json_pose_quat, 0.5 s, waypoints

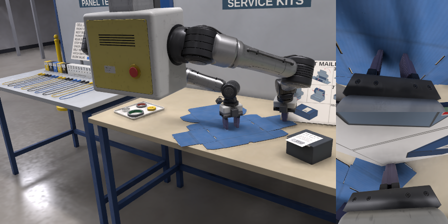R 627 -339 828, 26 3 -96, 11 -99 0, 0. L 459 -140 815, 0 0 -100, 76 -65 0, 42. Base. Camera -881 -765 1416, 76 56 -33, 57 -82 -7
{"right": {"position": [0.627, -0.339, 0.828], "rotation": [0.009, -0.990, -0.052, -0.134], "gripper": 0.000}, "left": {"position": [0.459, -0.140, 0.815], "rotation": [0.001, -0.909, -0.416, -0.001], "gripper": 0.042}, "base": [0.000, 0.000, 0.000]}

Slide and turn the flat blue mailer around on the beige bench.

{"right": {"position": [0.665, -0.345, 0.828], "rotation": [0.007, -0.989, -0.050, -0.137]}, "left": {"position": [0.456, -0.140, 0.809], "rotation": [0.002, -0.909, -0.416, -0.001]}, "base": [0.000, 0.000, -0.001]}
